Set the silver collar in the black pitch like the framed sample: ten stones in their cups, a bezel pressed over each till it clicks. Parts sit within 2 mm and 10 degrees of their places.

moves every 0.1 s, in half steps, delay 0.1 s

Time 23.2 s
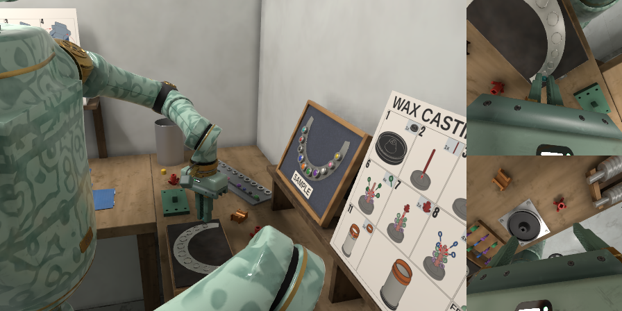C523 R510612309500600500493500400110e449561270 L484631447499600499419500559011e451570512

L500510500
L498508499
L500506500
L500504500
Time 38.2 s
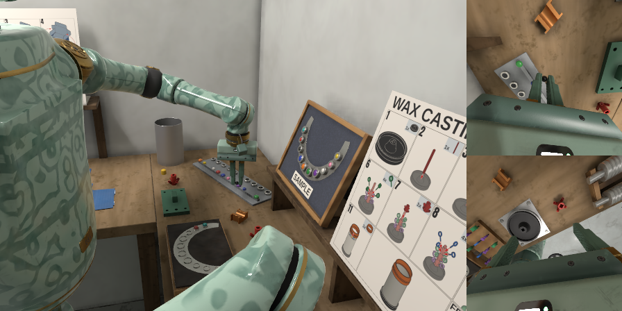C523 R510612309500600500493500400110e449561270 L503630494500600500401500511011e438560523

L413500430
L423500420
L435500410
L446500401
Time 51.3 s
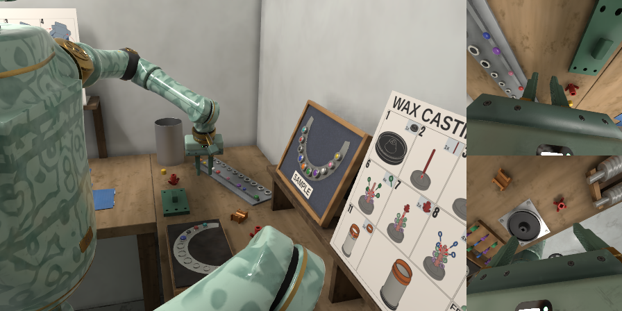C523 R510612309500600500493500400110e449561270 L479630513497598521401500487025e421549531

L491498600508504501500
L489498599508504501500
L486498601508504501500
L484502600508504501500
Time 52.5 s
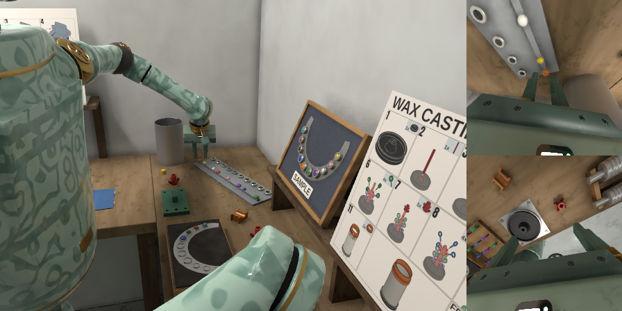C523 R510612309500600499493500400110e449561270 L472638561498594533400500493025e415545532

L500500500
hold
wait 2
L498504499
L499508502
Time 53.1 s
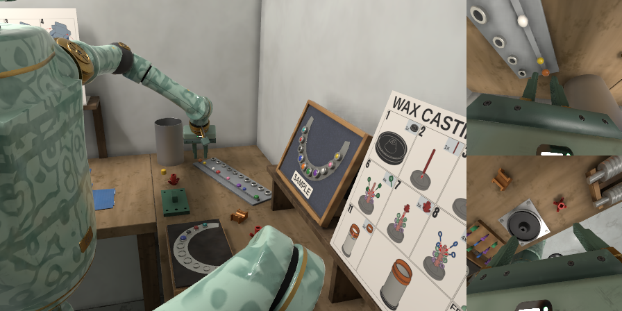C523 R510612309500600499493500400110e449561270 L473638561498594533400500493025e415545532

L499508504
L499506504
L499504502
L499502502
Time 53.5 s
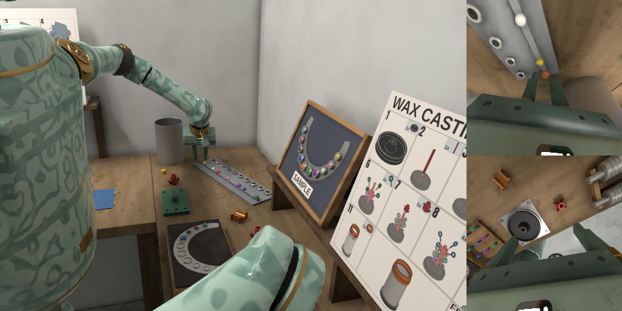C523 R510612309500600499493500400110e449561270 L472640562498594533400500493025e415546532

hold
hold
L501500498500500500488
hold
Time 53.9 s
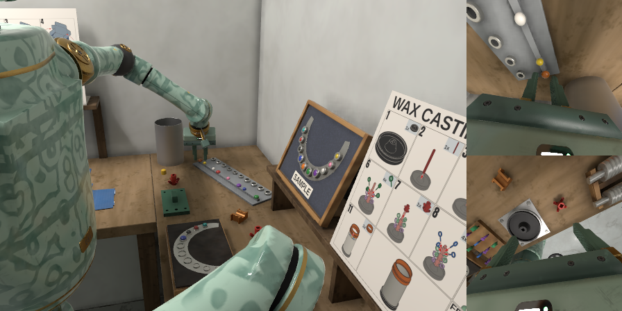C523 R510612309500600499493500400110e449561270 L472640562498594533400500493024e415546532

L500498500
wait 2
L498494499
L498488499
L500480494
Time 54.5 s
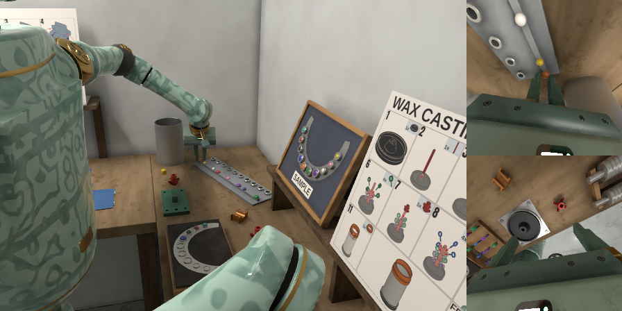C523 R510612309500600499493499400110e449561270 L472640562498594533400500493015e415546532

L501478490
L501486492
L499494497
hold
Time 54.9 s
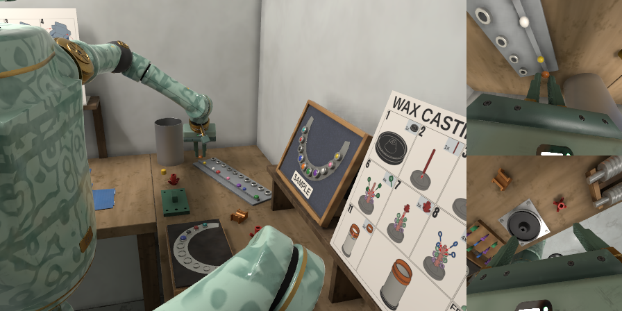C523 R510612309500600499493500400110e449561270 L473636561498594533400500493015e414544532

hold
L503484484
L507468465
L510468438500498500500
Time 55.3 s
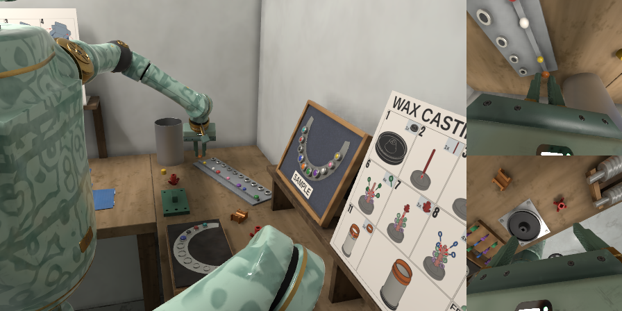C523 R510612309500600499493499400110e449561270 L473635559498594533400500493015e413543532

L513480414500496500500
L517492401500496500500
L515498396499496502500
L511500394499496502500
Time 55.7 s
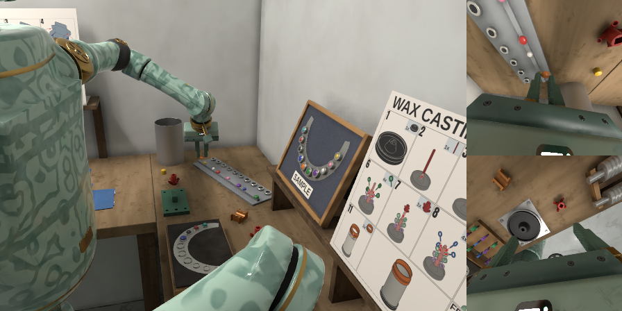C523 R510612309500600499493499400110e449561270 L476630542497594534400501491015e414543532

L511502394500496500500
L509502394500496500500
L507500395498496499500e544530487
L502500396497494501500
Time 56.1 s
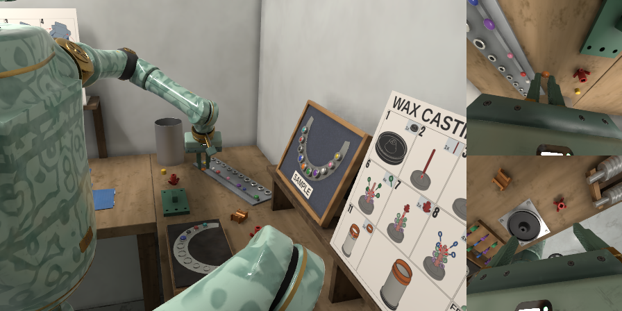C523 R510612309500600499493499400110e449561270 L478630519496594534401500488015e421550531

L502500396
L498502394500496500500
L497502394500496500500
L497500394500496500500
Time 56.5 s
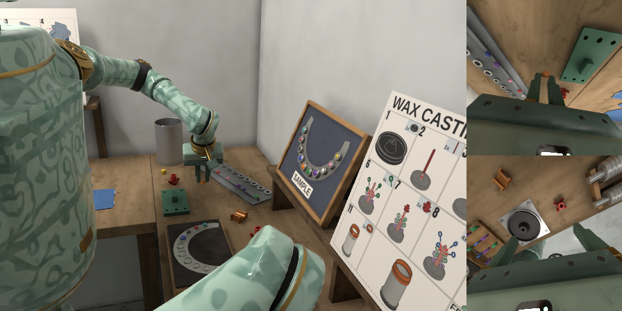C523 R510612309500600499493499400110e449561270 L479630495495594533401500485015e432558526

L494500395500496500500
L491500396499496502500
L490500396499494502500
L486500395
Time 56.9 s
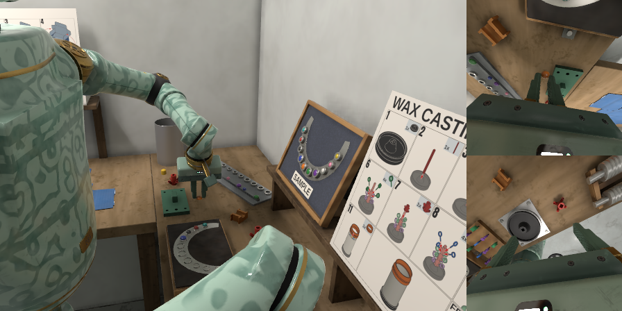C523 R510612309500600499493499400110e450561270 L478630472494594533402500482015e447566517

L483500396498496499500
L483500396498496499500
L481500397500496500500
L479500403499496502500e552510416
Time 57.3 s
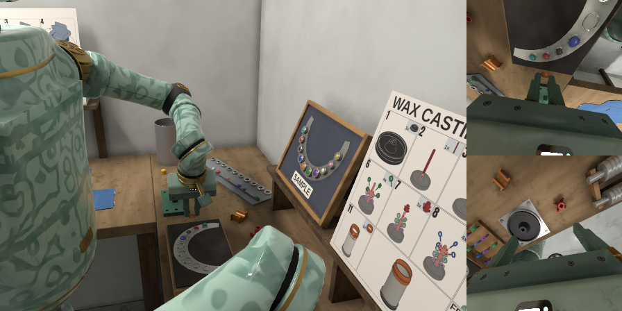C523 R510612309500600499493499400110e450561270 L475630449493594533402500479015e463569501

L480500412497496501500e538512422
L483506436
L490512461498498499500
L495508482
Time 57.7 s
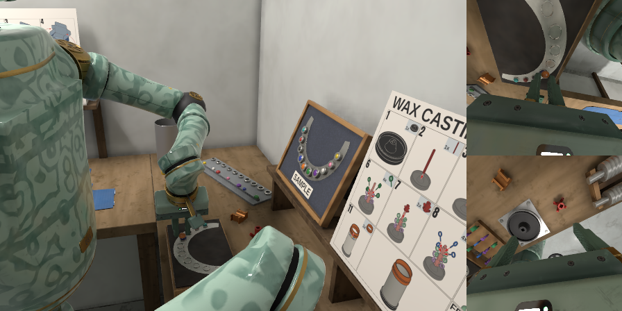C523 R510612309500600499493499400110e449561270 L471631430492594533403500477015e472571484

L497502495
hold
hold
hold
L500504500
